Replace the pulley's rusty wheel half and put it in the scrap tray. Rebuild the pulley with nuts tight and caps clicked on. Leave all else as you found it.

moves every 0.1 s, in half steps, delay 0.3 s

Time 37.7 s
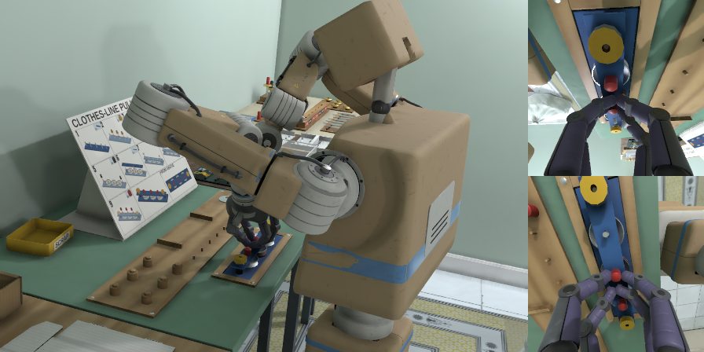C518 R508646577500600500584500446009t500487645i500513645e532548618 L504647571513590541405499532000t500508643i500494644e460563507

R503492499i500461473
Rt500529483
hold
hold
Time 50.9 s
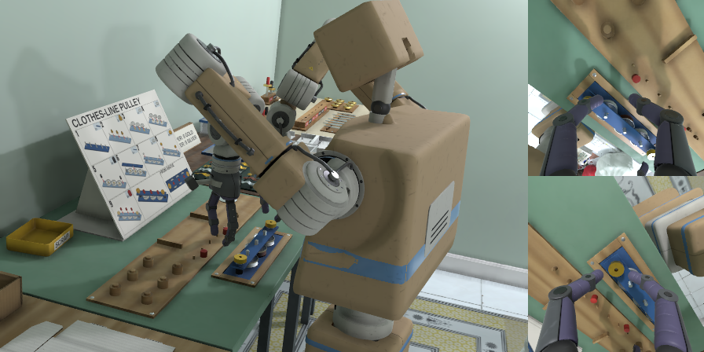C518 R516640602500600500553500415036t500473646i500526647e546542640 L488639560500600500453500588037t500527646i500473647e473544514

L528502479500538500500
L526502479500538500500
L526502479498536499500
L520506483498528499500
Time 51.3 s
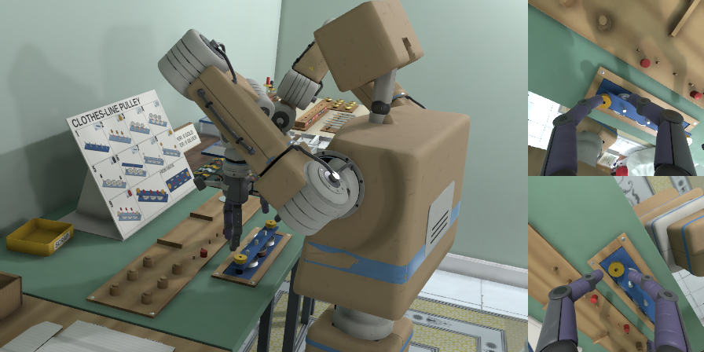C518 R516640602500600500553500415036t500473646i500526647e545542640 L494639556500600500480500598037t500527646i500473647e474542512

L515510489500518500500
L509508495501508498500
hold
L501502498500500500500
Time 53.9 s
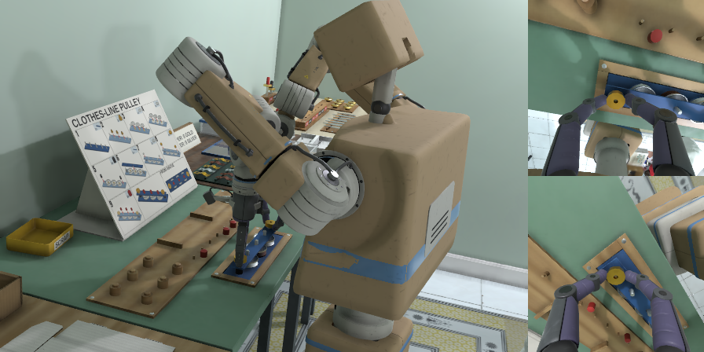C518 R516646602500600500553500415022t500480646i500519647e542546640 L499646552500600500506500600023t500520646i500480647e472546515

Rt500538475i500447457 Lt500461474
R501498498500496500500 L502500496500494500500e505494498
R501498498502488501500 L502500496500486500500
R503500499502474501500e503490493 L501500498500476500500
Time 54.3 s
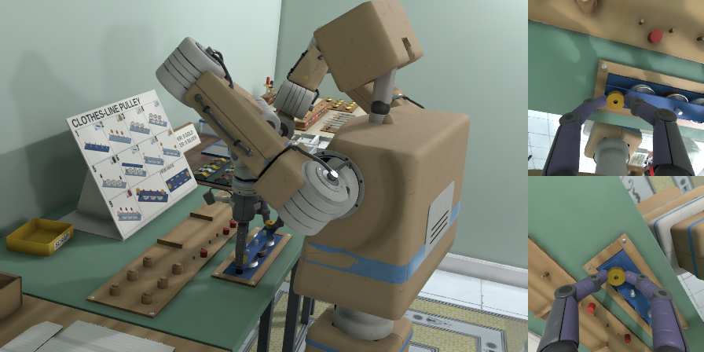C518 R516646602500600500553500415019t500482645i500518646e542546640 L499646552500600500506500600019t500517645i500482646e472546516

R503500499500460500500 L503500499500462500500
R503498499500438500500 L503500499500440500500
R503498499500416500500 L501500498500424500500
R503500499500402500500e506486492 L501498498502414501500e497500497
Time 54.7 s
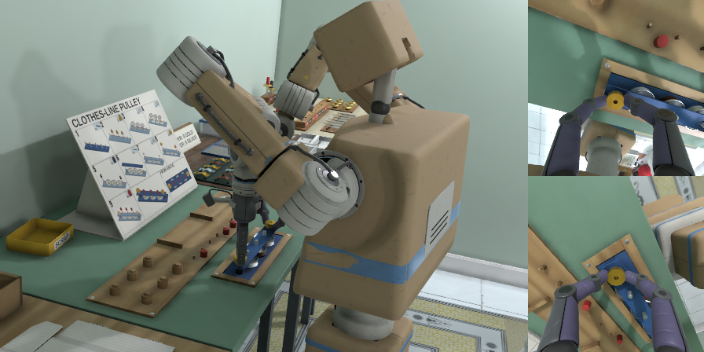C518 R516646602500600500565500424019t500482645i500518646e542546639 L499646552500600500491500600019t500517645i500482646e473546516

R503500499499402502500 L503498499502414501500
R503498499501400503500 L503500499500412500500
R503500499502402501500 L502500501500412500500
R503500499500404500500e507486490 L502500501500414500500e501498498
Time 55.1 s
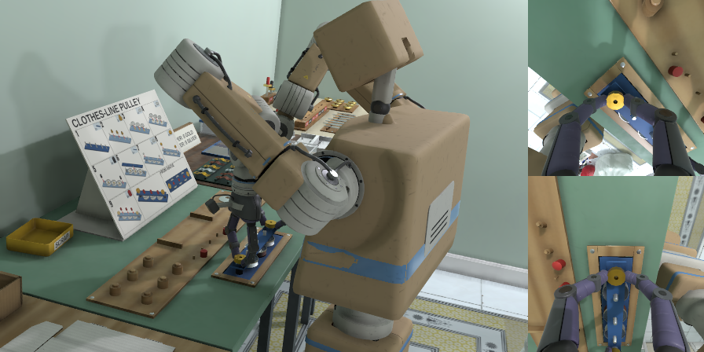C518 R516646602501600500597499476019t500482645i500518646e543544638 L499646552500600500439500580019t500517645i500482646e472547515

R503498499500402500500 L503500499500412500500
R503498499500404500500 L503498499500414500500
R503500499500400500500 L502500501500412500500
R502500501499402502500e507488494 L502500501500412500500
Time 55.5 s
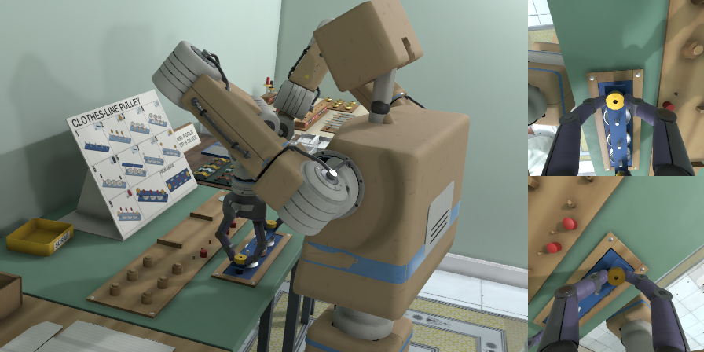C518 R516646602500600500589500546019t500482645i500518646e543542636 L499646552500600500404500527019t500517645i500482646e471548515

R503498499499402502500 L502498501500414500500
R503498499500400500500 L503500499499412502500e501498498
R501500498500402500500 L501500498499412502500
R503498499500402500500 L503498499502414501500
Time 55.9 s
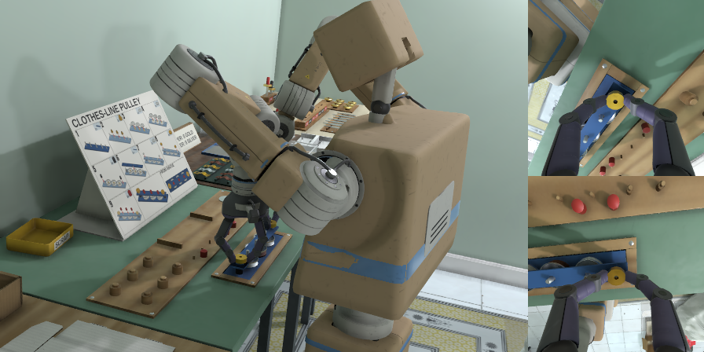C518 R516646602500600500536500593019t500482645i500518646e544540634 L499646552501600500407501463019t500517645i500482646e470549515

R503498499498400499500e506488492 L501500498502412501500
R501500498498402499500 L503500499500412500500
R501500498500402500500 L503498499500412500500
R503498499500400500500 L503498499500412500500e499500497
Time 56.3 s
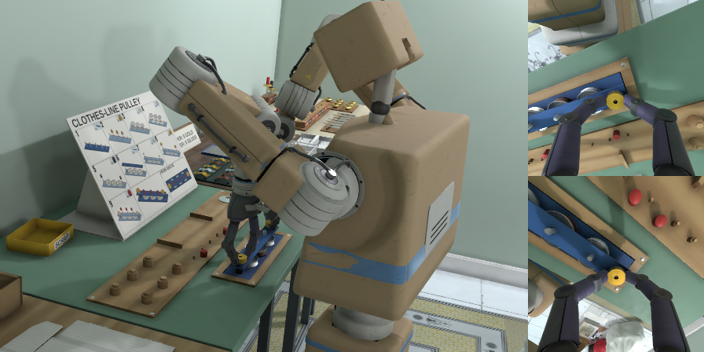C518 R516646602500600501464499593019t500483644i500518646e544539632 L499646552500600500447500415019t500517645i500482646e470550515

R503498499500406500500 L501500498500418500500
R503500499500444500500 L500500500500450500500
R501500498500478500500 L500500500500480500500
hold
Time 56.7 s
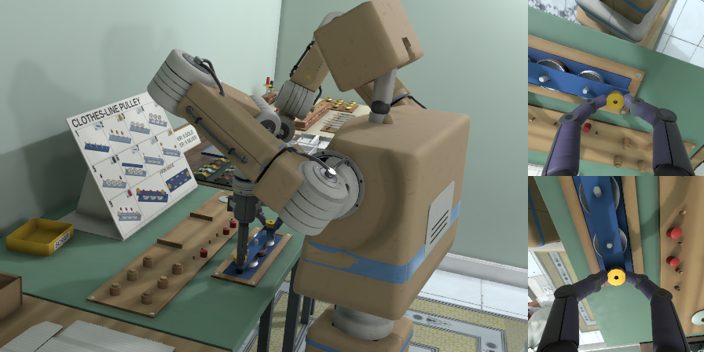C518 R516646602500600501411500546019t500483644i500518646e545537630 L499646552500600500509500400019t500517645i500482646e469551515

hold
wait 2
Rt500521490i500467483 Lt500479491i500532484
R503498499498502499500t500501500i500499500 L503500499500502500500t500499500i500501500
Rt500498500i500502500 Lt500502500i500498500
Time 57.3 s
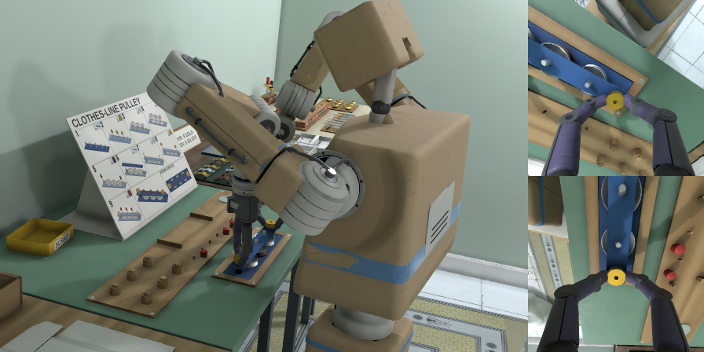C518 R516646602500600501405500530019t500482644i500518646e545537629 L499646552500600500524500403019t500517645i500482646e469552515

R503500499500510500500t500496500i500503500 L503500499500510500500t500504500i500497500
R501500498502548501500i500503499e501498498 L501500498500548500500i500497499
R503500499500588500500i500502500 L501500498500588500500i500498500e508488497
R502500501500608500500t500501500i500501500 L503500499499608502500
R502502501500612500500t500499500i500502500 L503500499499612502500i500499500
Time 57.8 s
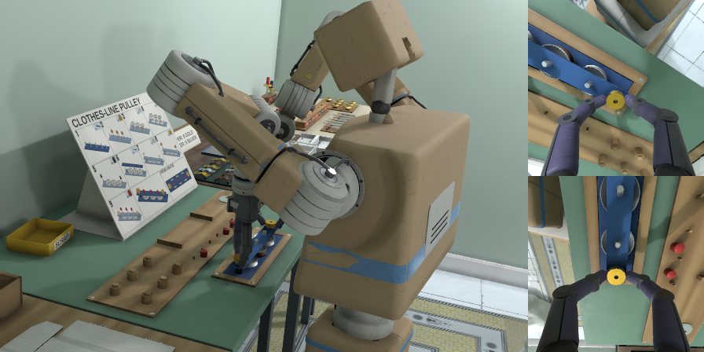C518 R516646602500600500406500534025t500479645i500521647e545536630 L499646552500600500521500402025t500520645i500479646e469551515

R503502499500610500500i500502500e499506508 L501500498500610500500t500502500i500499500
R503500499500610500500t500497501 L501502498500612500500t500503500i500498500
R503500499500612500500 L503502499500614500500t500503501e507488499
R501502498500612500500 L502502501500612500500
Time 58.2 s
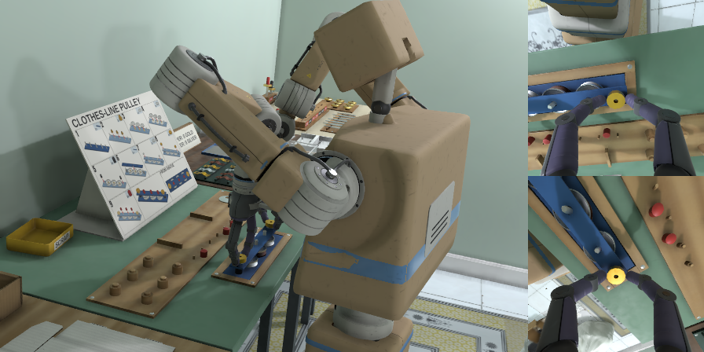C518 R516646602500600500452500588028t500478645i500523646e545538632 L499646552500600500450500413029t500522645i500477646e470550515

R500502500500610500500 L500500500499610502500
R501502498500612500500e499506506 L501502498499614502500
R503502499500612500500 L503502499500614500500
R503502499502610501500 L503500499500610500500e506490496
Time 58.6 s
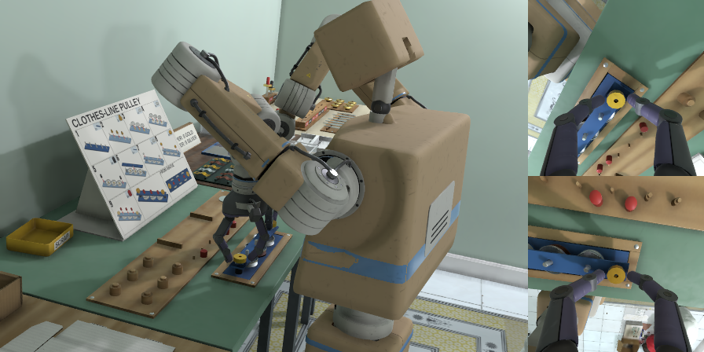C518 R516645602500600500531500595033t500475646i500524646e544540634 L499646552500600500403500477033t500525646i500475646e471548515

R502502501500610500500 L500500500500610500500
R503500499500610500500 L501502498500610500500
R501500498500612500500t500499500e498506506 L501502498500612500500e507490499
R501502498501610498500 L503502499500612500500
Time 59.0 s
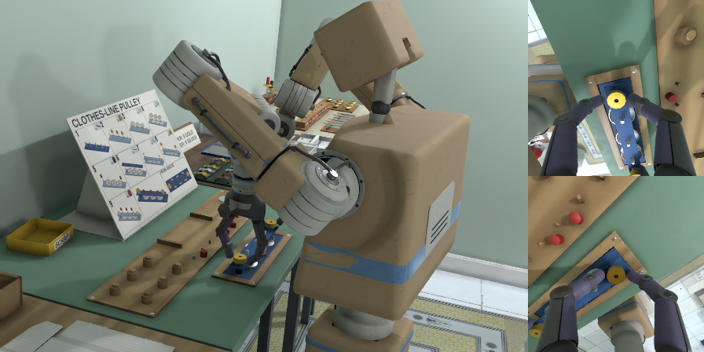C518 R516646602500600500592500540033t500475646i500524646e544542636 L499646552500600500418500558034t500525646i500475646e472547515

R503502499500610500500 L502502501500612500500
R503502499500612500500e499508508 L500502500500612500500
R502502501500610500500 L501500498502610501500
R501502498500610500500 L503500499502612501500e508488497
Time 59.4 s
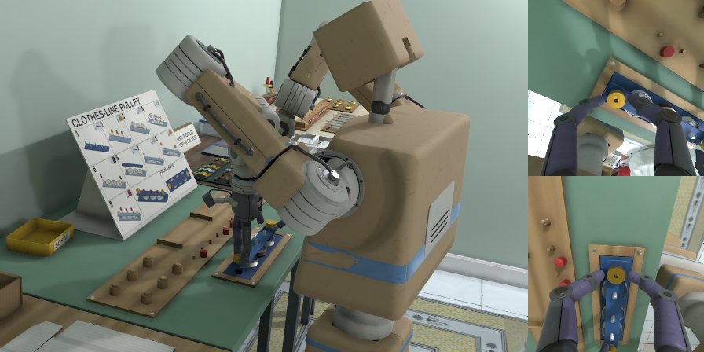C518 R516645602500600500592500460033t500474646i500524646e543544638 L499646552500600500487500599034t500525646i500475646e473545515

R501502498500610500500 L503502499500612500500
R502502501500610500500e499506506 L501502498499612502500
R502502501500612500500 L501502498500612500500
R503502499500614500500 L503502499500614500500
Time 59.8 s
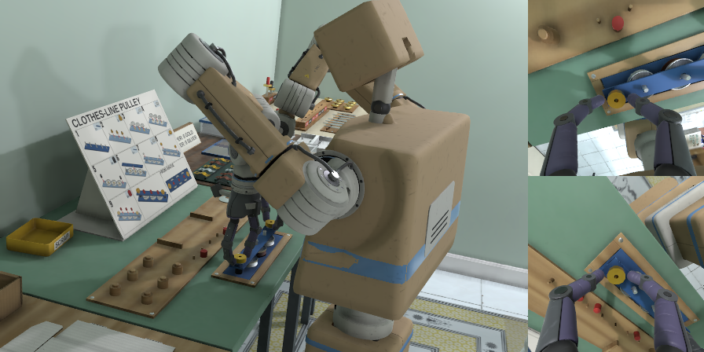C518 R516645602500600500533500406034t500474646i500524646e542546640 L499645552500600500565500576034t500525646i500475646e474544515

R501502498500612500500 L502502501500612500500e509490499
R501502498500610500500 L502502501500612500500
R503504499500610500500e498506504 L501502498500610500500
R503504499500606500500 L501504498500606500500
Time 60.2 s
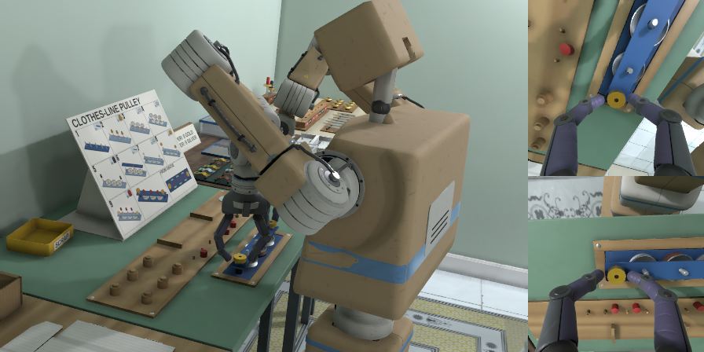C518 R516646602500600500453500412034t500474646i500524646e542548642 L499646552500600500600500503034t500525646i500475646e475543515

R503502499500566500500 L503504499500566500500
R501500498500524500500 L503502499500526500500
hold
R503502499
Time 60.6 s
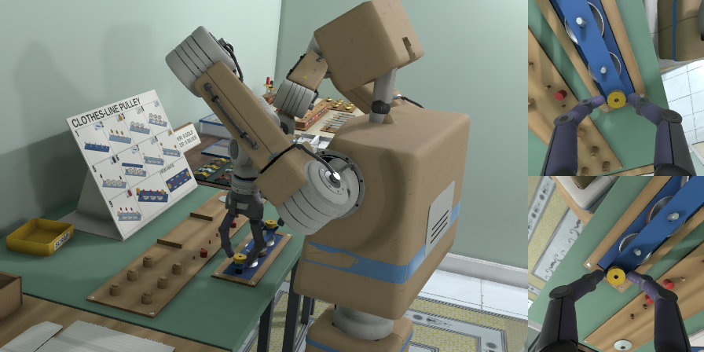C518 R516646602500600500404500473034t500474646i500524646e541550643 L499646552500600500571500430034t500525646i500475646e476541516

Rt500505500i500496500 Lt500495500i500504501
L500502500500498500500
R501502498500498500500t500505500i500496500 Lt500494500i500505500
Rt500505500i500496500 L503502499500496500500t500499500i500506500
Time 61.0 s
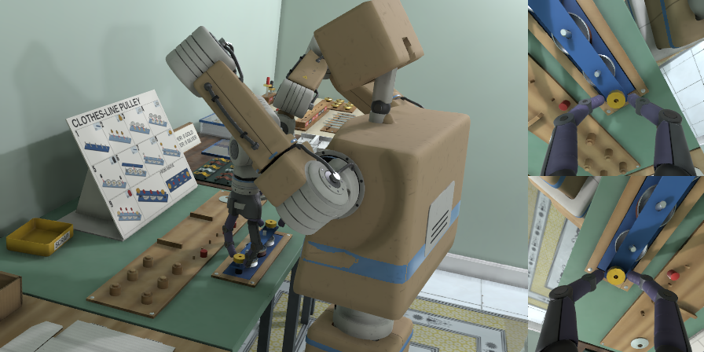C518 R516646602500600500401500483033t500474646i500524646e541551643 L499646552500600500562500422034t500525646i500475646e476541516

R502502501500498500500t500499500i500495500 Li500506500
Rt500503499i500495499 L501502498500498500500t500495499i500504499
R503502499502490501500t500509496i500487495 L501502498500490500500t500489496i500512495
R503502499502452501500t500514495i500482492 L503502499500452500500t500483494i500520491
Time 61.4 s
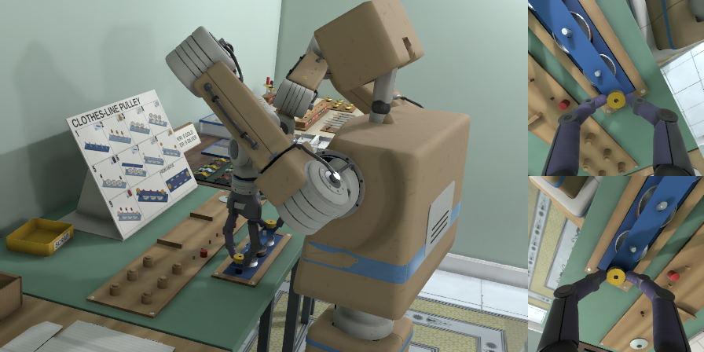C518 R516646602500600500402500482025t500479646i500521647e541551643 L499646552500600500564500423026t500522647i500480647e476541516

R503500499500412500500t500508498i500489496e504488495 L502502501500412500500t500483493i500523490e501500498
R501500498500394500500t500506498i500491497 L502500501500392500500
R501500498500388500500i500490497 L502500501499388502500
R503500499500390500500t500508497i500487496e505486493 L500502500502390501500t500483494
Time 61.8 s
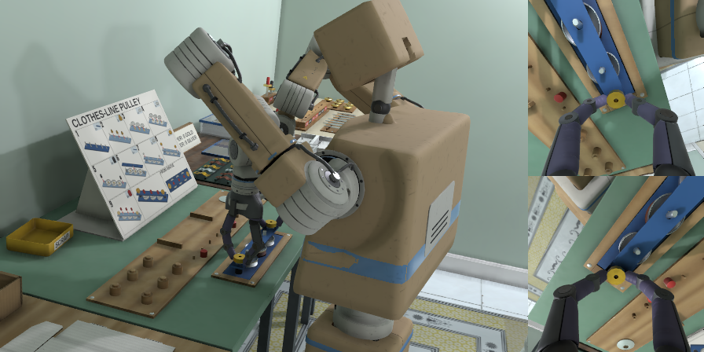C518 R516646602500600500409500460022t500480645i500519646e541550643 L499646552501600500580499441022t500520646i500481646e476542515

R503500499500390500500t500510497i500485495 L500500500502390501500
R503500499500388500500t500511496i500483493 L501500498500386500500
R503502499500390500500t500513495i500481492e506488492 L501502498500388500500e498502499
R503502499500388500500t500514494i500479491 L501500498499386502500
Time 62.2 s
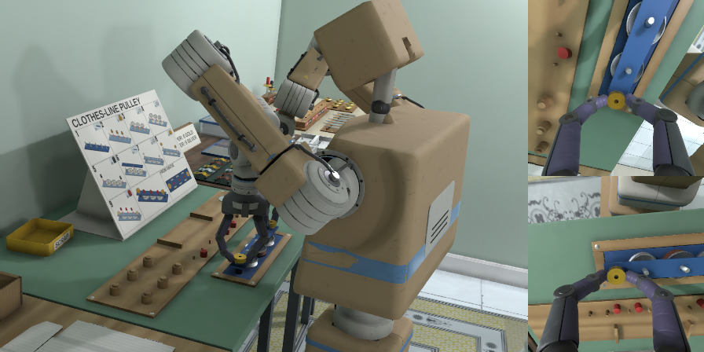C518 R516646602500600500468500405023t500480646i500520646e542548641 L499646552500600500598500519021t500519646i500482646e475543516

R503500499500390500500 L503500499499390502500
R502500501500390500500t500514495e506488492 L503502499500388500500
R503500499500390500500 L503502499500388500500
R503500499502390501500 L503500499500388500500e497502497
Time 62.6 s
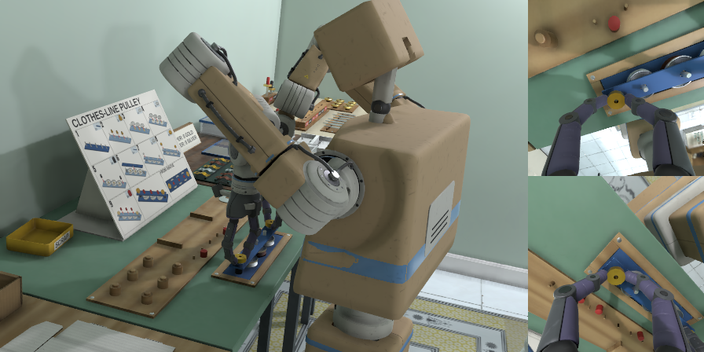C518 R516646602500600500548500412022t500481645i500519646e542546640 L499646552500600500552500586021t500519646i500482646e474544515

R502500501500388500500 L501500498500386500500
R503500499500388500500e506488492 L501502498500388500500
R503500499500390500500 L502502501500390500500
R502500501500388500500 L502500501500388500500
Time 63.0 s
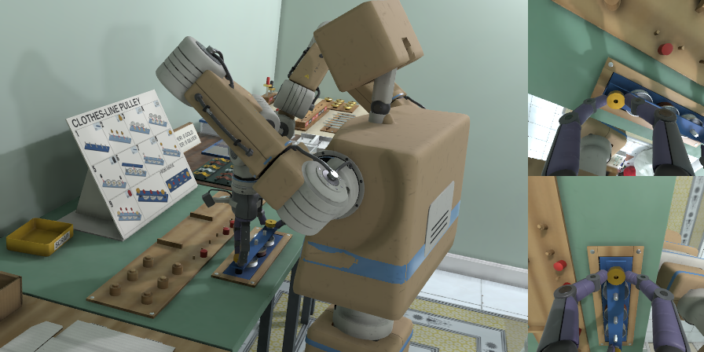C518 R516646602500600500597500475022t500481645i500519646e543544638 L499646552500600500471500596021t500519646i500481646e473546515

R502500501500390500500e506488492 L502500501500388500500e498500499
R502500501499392502500 L502502501499388502500
R503500499499390502500 L503502499499390502500
R501500498500390500500e505488487 L501500498500390500500
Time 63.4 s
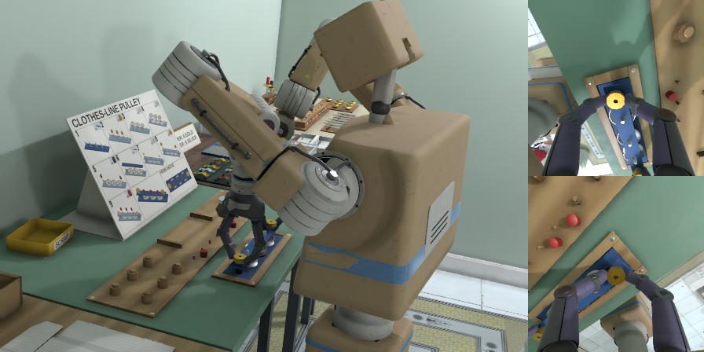C518 R516646602500600500584500554022t500480645i500519646e544542636 L499646552501600500410501543021t500518646i500481646e471548515

R501500498500390500500 L500500500502388501500
R501500498500388500500 L500502500500386500500e497502497
R503500499500388500500 L502502501500388500500
R501500498500388500500e504486486 L501500498500386500500
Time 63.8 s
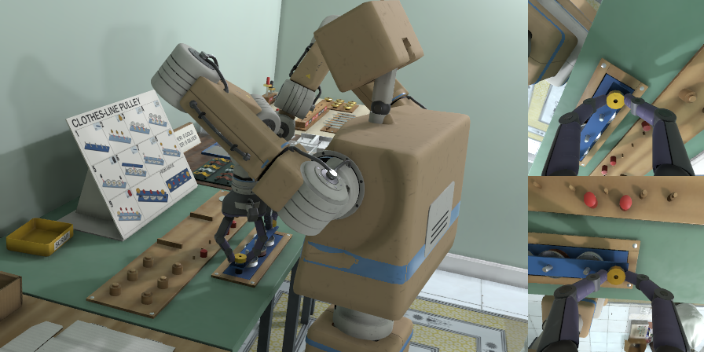C518 R516646602500600500518500598022t500481645i500519646e544540634 L499646552500600500407500463021t500518646i500481646e470549515

R501500498500388500500 L500500500502388501500
R503500499500390500500 L500502500502388501500
R503500499500396500500 L502502501500394500500e497502497
R501500498500434500500 L502500501500434500500
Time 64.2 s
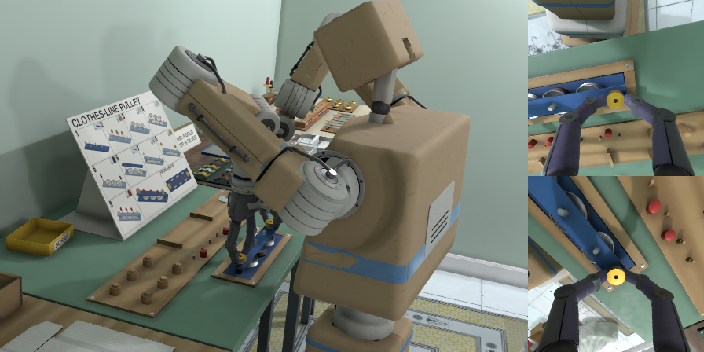C518 R516646602500600500440500580022t500481645i500519646e545538631 L499646552500600500465500406021t500518646i500481646e470550515

hold
L500502500500496500500
R503500499500500500500
hold
